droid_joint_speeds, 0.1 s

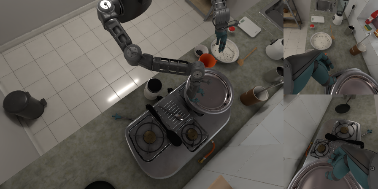R joints 84 18 -73 54 -125 82 -34, 783 -148 333, 57 46 -68, -2 -82 -57, 28, tips 15 25 125, 24 68 125, 7 68 125, -10 40 66. L joints 90 39 -76 92 -115 93 -21, 663 179 395, 56 -46 -69, 1 -83 56, 28, tips 15 -25 125, 24 -68 125, 6 -68 125, -10 -40 66. Torso joints 466. Base. Camera 704 -691 1256, -18 29 -94, 69 72 9

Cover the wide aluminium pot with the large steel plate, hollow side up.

[-0.08, 0.69, 0.25, 1.17, 0.04, 0.49, 0.27, 0.71, 0.000, 0.000, 0.000, 0.000, 0.000, 0.000, 0.000, 0.000, 0.000, 0.000, 0.000, 0.000, 0.00, 0.00, 0.00, 0.00, 0.00, 0.00, -0.01, 0.71, 0.000, 0.000, 0.000, 0.000, 0.000, 0.000, 0.000, 0.000, 0.000, 0.000, 0.000, 0.000, -0.001, 0.000, 0.000, 0.00]
